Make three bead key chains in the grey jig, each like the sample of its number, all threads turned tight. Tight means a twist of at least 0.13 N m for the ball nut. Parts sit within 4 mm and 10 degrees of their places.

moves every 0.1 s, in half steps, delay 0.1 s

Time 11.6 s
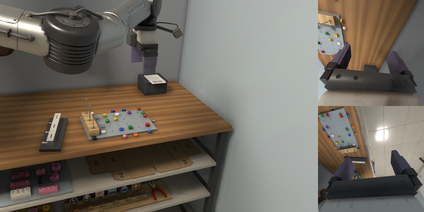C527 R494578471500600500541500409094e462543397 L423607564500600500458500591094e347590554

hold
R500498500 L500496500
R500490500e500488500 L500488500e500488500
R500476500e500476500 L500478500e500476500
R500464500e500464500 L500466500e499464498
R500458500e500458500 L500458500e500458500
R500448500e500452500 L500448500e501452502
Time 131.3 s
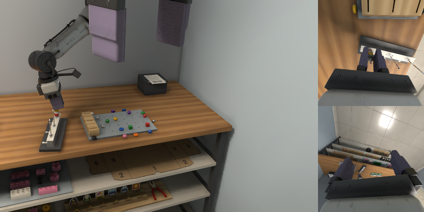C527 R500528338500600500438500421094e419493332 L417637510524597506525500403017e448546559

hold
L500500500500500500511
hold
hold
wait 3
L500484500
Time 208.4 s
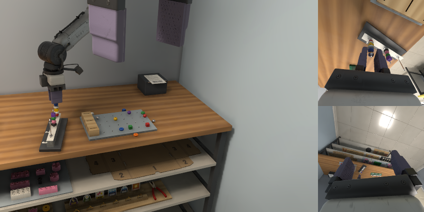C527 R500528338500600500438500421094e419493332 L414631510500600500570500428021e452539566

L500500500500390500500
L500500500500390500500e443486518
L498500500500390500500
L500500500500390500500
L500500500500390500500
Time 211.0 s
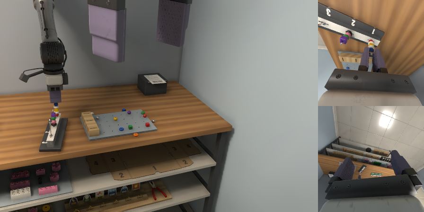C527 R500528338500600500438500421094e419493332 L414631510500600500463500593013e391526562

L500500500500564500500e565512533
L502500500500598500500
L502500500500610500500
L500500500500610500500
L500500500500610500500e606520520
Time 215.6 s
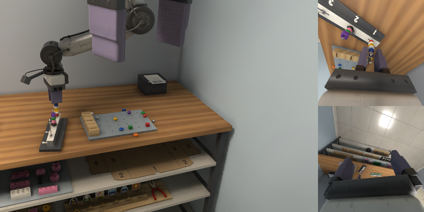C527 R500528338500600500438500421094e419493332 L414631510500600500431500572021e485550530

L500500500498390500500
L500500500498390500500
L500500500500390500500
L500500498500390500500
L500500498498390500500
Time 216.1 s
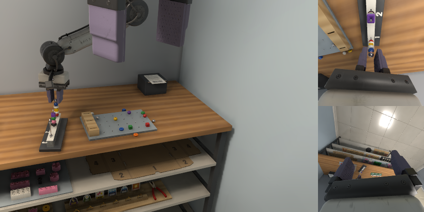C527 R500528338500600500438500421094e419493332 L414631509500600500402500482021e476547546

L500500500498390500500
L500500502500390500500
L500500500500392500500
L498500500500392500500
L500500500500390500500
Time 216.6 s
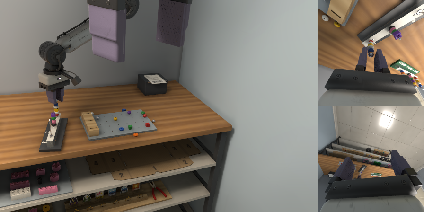C527 R500528338500600500438500421094e419493332 L414631510500600500460500408021e466543557

L500500500500390500500
L500500500500390498500e460488527
L498498500500390498500
L500500498498392500500
L500500500498392500500
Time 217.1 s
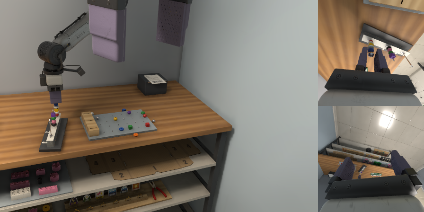C527 R500528338500600500438500421094e419493332 L414631509500600500554500416021e455540564

L500500500500390500500
L498500500500390500500
L500500500500390500500
L500500500500390500500
L500500500500390500500
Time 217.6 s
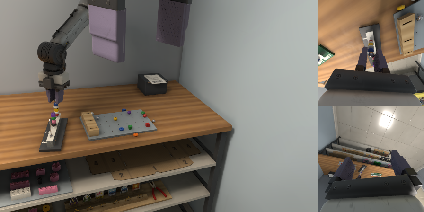C527 R500528338500600500438500421094e419493332 L414631510500600500600500499021e439536570

L498500500500414500500
L500500500500456500500
hold
hold
hold
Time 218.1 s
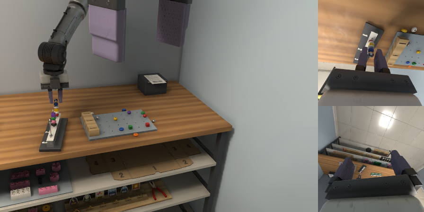C527 R500528338500600500438500421094e419493332 L414631510500600500593500537021e431534571

L498500500500502500479
L500500500
hold
hold
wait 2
L500500500500518498500
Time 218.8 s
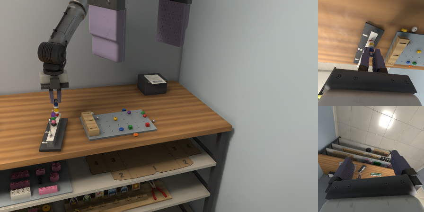C527 R500528338500600500438500421094e419493332 L414631510500600500593500537013e431534571

L500500500500550498500e542510495
L500500500500576500500
L502500500500586502500
L500500500500586500500
L500500500500586500500
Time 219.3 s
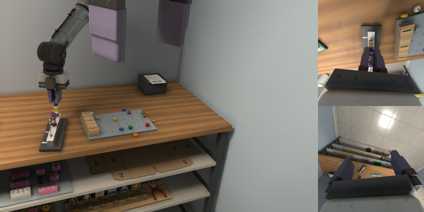C527 R500528338500600500438500421094e419493332 L414631510500600500599500483013e444537569

L500500500500578500500
L500500500500562500500
L500500500500548500500
L500500500500544500500
L500500500500544500500
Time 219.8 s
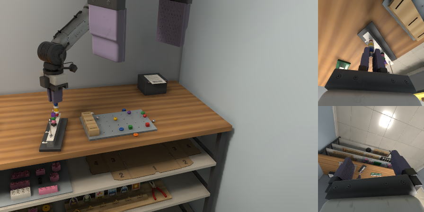C527 R500528338500600500438500421094e419493332 L414631510500600500573500432013e452539566

L500500500500544500500
L500500500500544500500
L500500500500544500500
L500500500500534500500
L500500500500518500500
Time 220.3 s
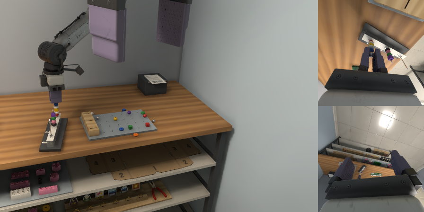C527 R500528338500600500438500421094e419493332 L414631510500600500545500411013e456540564

hold
hold
L500500500500518500500
L500500500500536500500
L500500500500544500500
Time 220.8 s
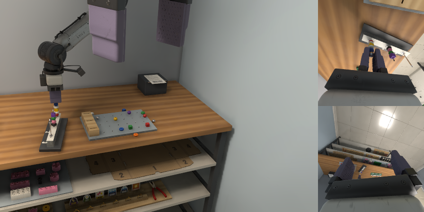C527 R500528338500600500438500421094e419493332 L414631510500600500531500405013e458541562

L500500500500542500500
L500500500500528500500
hold
L500500500500504500500
hold
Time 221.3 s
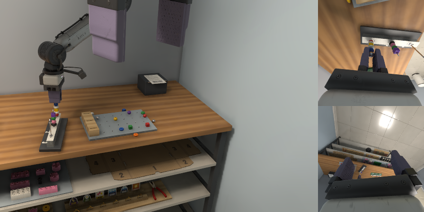C527 R500528338500600500438500421094e419493332 L414631510500600500508500400013e461542561

hold
L500500500500500500515
hold
hold
L500500500500502500500
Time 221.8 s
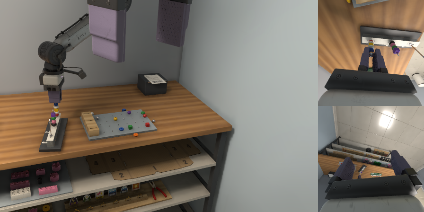C527 R500528338500600500438500421094e419493332 L414631510500600500508500400019e461542561

hold
hold
L500494500
L502470500500496500500
L502448504500492500500
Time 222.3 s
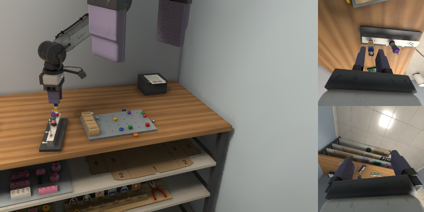C527 R500528338500600500438500421094e419493332 L414629510500600500508500400028e461541562

L507458510500480500500
L511486515500470500500
L513506515500464500500
L513510517500462500500
L513510517500462500500
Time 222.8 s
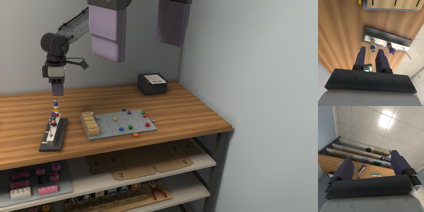C527 R500528338500600500438500421094e419493332 L417625513500600500533500406028e461536566

L513510517500462500500
L513512517500462500500e499490510
L513512517500462500500e499490508
L515512515500462500500e497490510
L513510517500462500500e495490510
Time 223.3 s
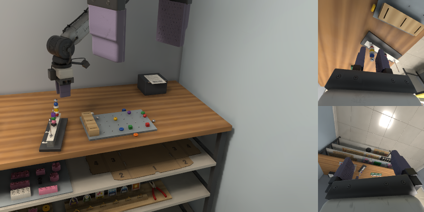C527 R500528338500600500438500421094e419493332 L420628517500600500563500422028e461533569

L513510517500462500500
L513510517500464500500
L513512517500464500500
L513512517500462500500
L513510517500462500500
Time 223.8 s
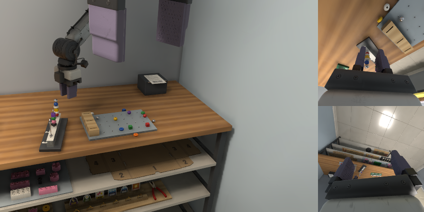C527 R500528338500600500438500421094e419493332 L424631522500600500585500448028e459530572

L513510515500462500500
L513510517500462500500
L513512517500462500500
L513512517500462500500
L513510515500464500500
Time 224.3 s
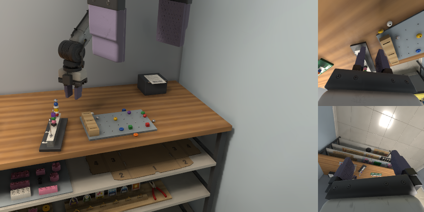C527 R500528338500600500438500421094e419493332 L427633526500600500598500480028e456528574

L511510517500464500500
L513510517500462500500
L513512517500462500500
L513512517500462500500
L513510517500462500500
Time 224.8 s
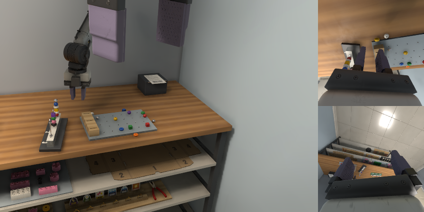C527 R500528338500600500438500421094e419493332 L431636530500600500599500513028e453526576

L513510517502464500500
L513512515502466500500
L511516513500470500500
L507526508500480500500
L502534504500490500500
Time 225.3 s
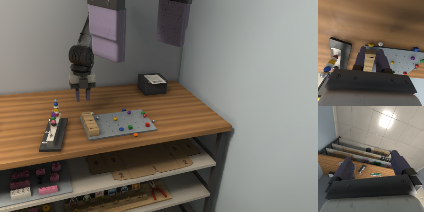C527 R500528338500600500438500421094e419493332 L434640534500600500592500540028e449527577

L502526498
L500510500
hold
hold
L500528500500500500496
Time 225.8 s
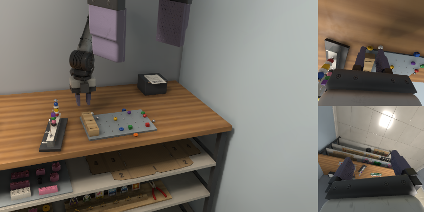C527 R500528338500600500438500421094e419493332 L434644534500600500591500541028e448529576

L500556502
L500564498
L500550498e492534471
L500528500e499520482
Le500506494
